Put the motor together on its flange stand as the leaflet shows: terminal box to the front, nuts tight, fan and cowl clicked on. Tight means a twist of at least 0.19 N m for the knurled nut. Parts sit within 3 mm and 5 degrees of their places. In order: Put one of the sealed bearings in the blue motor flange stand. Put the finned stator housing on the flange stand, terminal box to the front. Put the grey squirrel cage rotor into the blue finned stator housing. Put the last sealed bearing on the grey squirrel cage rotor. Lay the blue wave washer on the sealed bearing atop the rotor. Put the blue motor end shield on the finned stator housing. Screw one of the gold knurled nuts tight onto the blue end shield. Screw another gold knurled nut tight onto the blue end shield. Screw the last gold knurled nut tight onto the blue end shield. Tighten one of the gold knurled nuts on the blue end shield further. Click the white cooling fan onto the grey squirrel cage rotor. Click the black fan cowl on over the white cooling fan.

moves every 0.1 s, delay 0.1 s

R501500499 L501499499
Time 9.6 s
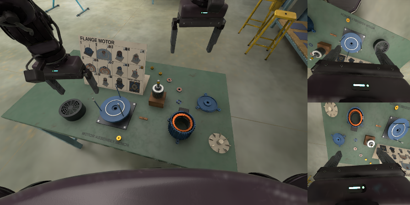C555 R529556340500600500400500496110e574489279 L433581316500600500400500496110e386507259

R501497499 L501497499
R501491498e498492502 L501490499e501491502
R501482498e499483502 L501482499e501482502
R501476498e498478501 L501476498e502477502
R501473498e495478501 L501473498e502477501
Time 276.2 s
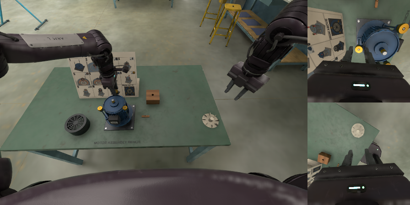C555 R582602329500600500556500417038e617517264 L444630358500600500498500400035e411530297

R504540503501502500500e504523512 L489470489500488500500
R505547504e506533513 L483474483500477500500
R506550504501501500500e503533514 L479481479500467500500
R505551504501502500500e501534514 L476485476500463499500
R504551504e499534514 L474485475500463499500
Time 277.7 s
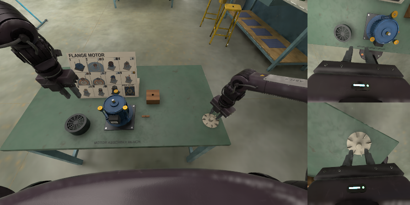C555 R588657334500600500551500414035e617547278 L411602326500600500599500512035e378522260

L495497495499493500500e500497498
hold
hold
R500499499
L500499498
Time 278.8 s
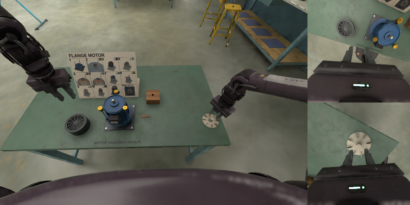C555 R588657334500600500551500414035e617547278 L409600323500600500597500526035e377522257

hold
R500504499
R501509499
R501515499
R502519499
R501519499
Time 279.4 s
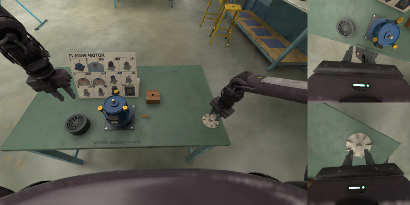C555 R589661334500600500551500414035e616549279 L409600323501600500597500526035e377522257

R500517499
R500513499
R500509499
R500504499
R500501499
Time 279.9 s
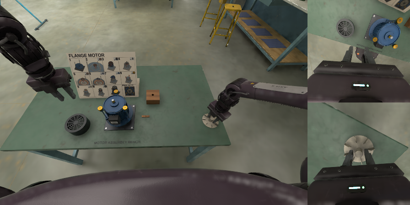C555 R589670334500600500551500414035e614553281 L409600323500600500597500526035e377522257

hold
R500499499500500500480
hold
hold
hold
hold
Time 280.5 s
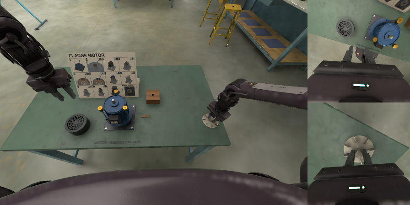C555 R589670334500600500551500414023e614553282 L409600323501600500597500526035e377522257

hold
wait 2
R500493499
R500486499
R500474499
R500464499
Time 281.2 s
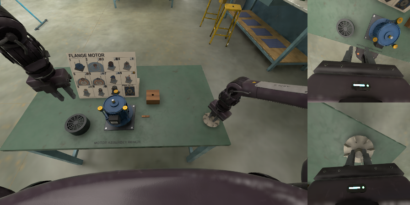C555 R589666334500600500551500414023e614552280 L409600323500600500597500526035e377522257

R500459499
R500461499e504485493
R500470499e502489496
R499482499e501493499
R499492499
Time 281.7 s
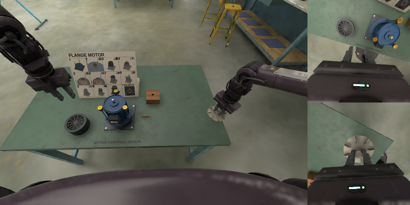C555 R589647334500600500551500414023e619544275 L409600323500600500597500526035e377522257

hold
hold
R500498499 L500499499
hold
R500499499 B502502507
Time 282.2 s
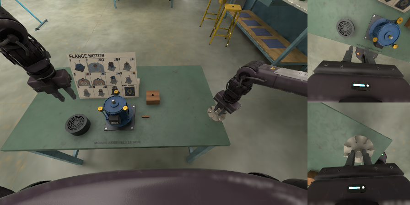C555 R589647334500600500551500414023e619544275 L409601323500600500597500526035e377522257

B507505520
B512508536
B516510548
B519513559
B522515566
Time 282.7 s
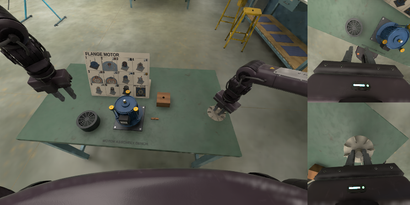C555 R588647334500600500551500414023e620544271 L408601324500600500597500526035e378522260

B523516570
B523515571
B522515569
B521514564
B518512555
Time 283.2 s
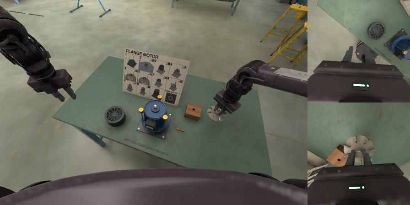C555 R589647334500600500551500414023e621544270 L409601323501600500597500526035e379522259

B514510544
B510507531
B506503517
hold
hold
